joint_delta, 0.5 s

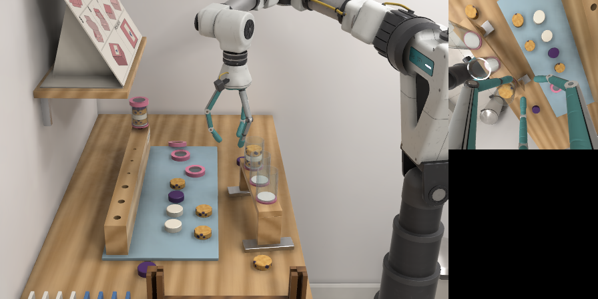R joints 111 58 -110 113 -82 84 -62, 435 -220 190, 0 -1 -100, 41 -91 1, 56, tips 0 -34 200, 29 17 199, -30 17 200. Torso joints 413. Base. Camera 685 1235 868, -14 -89 -43, -99 15 1

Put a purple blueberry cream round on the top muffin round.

R400408480306449411409501t500500500i500500500m500500500 T501 B500500500
